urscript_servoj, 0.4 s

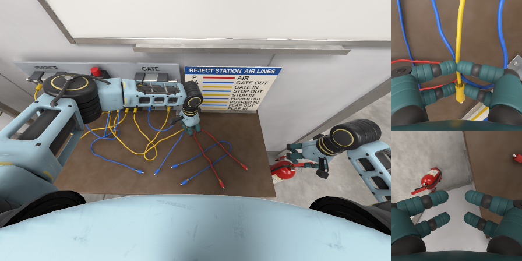R joints -38 51 25 131 55 -96 -55, 288 -387 131, 0 0 -100, 29 96 0, 20, tips 19 -18 109, 19 18 109, -19 18 109, -19 -18 109. L joints 76 15 -105 83 79 -75 -77, 443 40 82, -4 8 -100, 85 52 1, 0, tips 19 5 109, 19 -6 108, -19 -7 108, -19 17 105. Torso joints 834. Base. Head 1 62. Camera 118 -1 675, 47 1 -88, 2 -100 0
servoj([-0.6671, 0.8873, 0.4430, 2.2852, 0.9625, -1.6687, -0.9656]) # right
rq_move(210) # right
set_thumb([0.019, -0.018, 0.109]) # right
set_index([0.019, 0.018, 0.109]) # right
set_middle([-0.019, 0.018, 0.109]) # right
set_ring([-0.019, -0.018, 0.109]) # right
servoj([1.3347, 0.2699, -1.8393, 1.4469, 1.3823, -1.3092, -1.3486]) # left
rq_move(255) # left
set_thumb([0.019, 0.005, 0.109]) # left
set_index([0.019, -0.006, 0.108]) # left
set_middle([-0.019, -0.007, 0.108]) # left
set_ring([-0.019, 0.017, 0.105]) # left
set_torso([0.834])
set_base([0.000, 0.000, 0.0000])
set_head([0.0221, 1.0790])

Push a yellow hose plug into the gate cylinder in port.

servoj([-0.6683, 0.8872, 0.4421, 2.2822, 0.9608, -1.6651, -0.9678]) # right
rq_move(208) # right
servoj([1.4816, 0.6112, -1.7276, 1.8123, 1.4645, -1.4041, -0.6992]) # left
set_thumb([0.019, -0.007, 0.098]) # left
set_index([0.019, 0.010, 0.092]) # left
set_middle([-0.019, 0.009, 0.093]) # left
set_ring([-0.019, 0.002, 0.096]) # left
set_base([0.000, 0.000, -0.0002])
